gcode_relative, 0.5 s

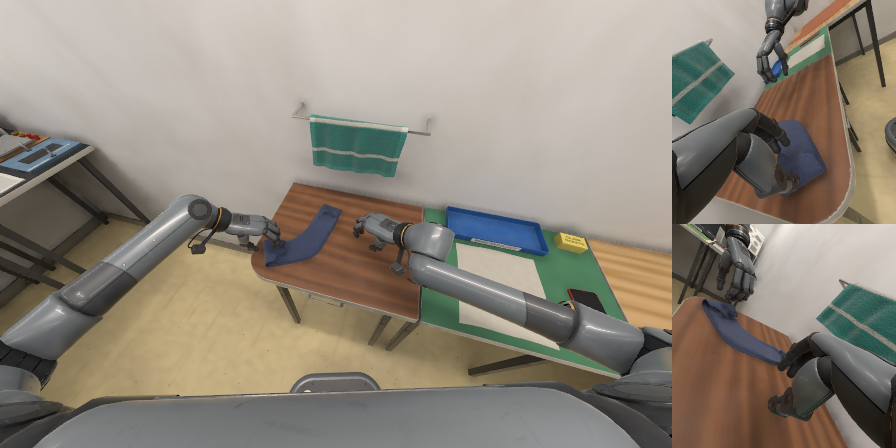R 500 -101 893, 24 19 -95, 72 62 31, 39, tips 17 19 124, 26 75 125, 6 75 125, -15 75 121. L 502 203 873, 3 -13 -99, -24 96 -13, 40, tips 17 -19 123, 26 -75 124, 6 -75 124, -15 -75 121. Base. Head -2 52. Camera 126 -2 1443, 62 -2 -78, -3 -100 0

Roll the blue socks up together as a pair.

T1 G91 G1 X0.0 Y0.0 Z0.0 A0.0 B0.0 C0.0 S39.3
T2 G91 G1 X3.5 Y4.9 Z-23.6 A-3.3 B-0.7 C-0.5 S40.4
